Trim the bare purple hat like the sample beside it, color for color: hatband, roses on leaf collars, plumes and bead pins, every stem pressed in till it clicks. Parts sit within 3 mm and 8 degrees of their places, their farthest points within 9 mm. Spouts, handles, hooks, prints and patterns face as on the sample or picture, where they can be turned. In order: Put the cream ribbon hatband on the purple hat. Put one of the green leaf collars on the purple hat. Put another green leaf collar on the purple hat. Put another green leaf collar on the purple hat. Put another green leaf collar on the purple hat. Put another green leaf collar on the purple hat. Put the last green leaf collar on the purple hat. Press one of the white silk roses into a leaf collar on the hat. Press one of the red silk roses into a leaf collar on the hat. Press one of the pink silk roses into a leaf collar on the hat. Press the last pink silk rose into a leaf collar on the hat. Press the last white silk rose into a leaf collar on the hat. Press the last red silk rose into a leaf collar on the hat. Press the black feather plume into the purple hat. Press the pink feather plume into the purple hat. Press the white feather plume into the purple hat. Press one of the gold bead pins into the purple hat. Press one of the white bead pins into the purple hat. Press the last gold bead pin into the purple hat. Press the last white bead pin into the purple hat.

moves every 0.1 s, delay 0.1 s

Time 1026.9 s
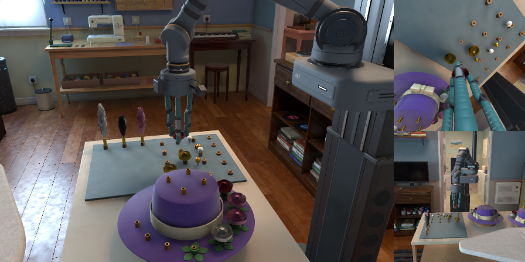C525 R488612474500600500497500600037e525494463

R508485443499495500500
R507486443499495500500
R507486443500495499500
R507486443500495499500
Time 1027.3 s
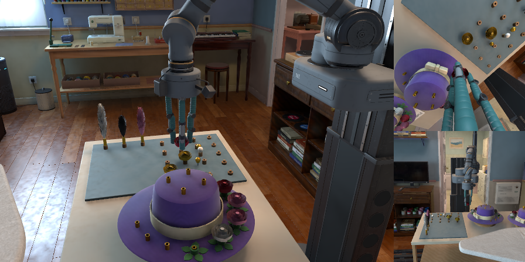C525 R491606449500600500490500599037e533489447

R508485443499495500500
R508485443499494500500
R507486443499494500500
R507487443499495500500
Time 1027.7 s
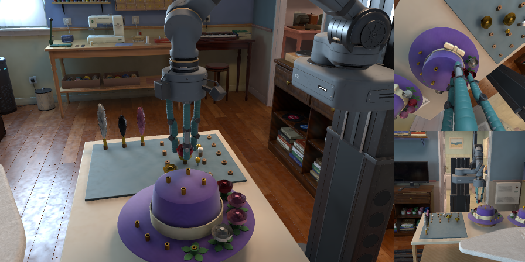C525 R495599424501600500481500598037e538487432

R507488443499495500500e512504472
R507493444500495500500e510509471
R508500446500495500500
R505510456499496500500
